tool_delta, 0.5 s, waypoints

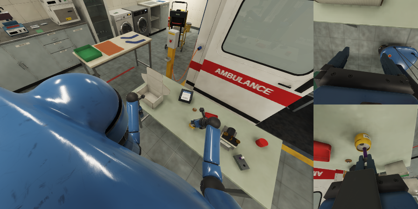R 295 748 393, -17 85 49, -94 0 -34, 12. L -156 734 478, 1 99 16, 66 11 -74, 94. Base. Camera 827, 0 80 60, 100 0 0

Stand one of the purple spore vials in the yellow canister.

R505500508500500500498 L500500500
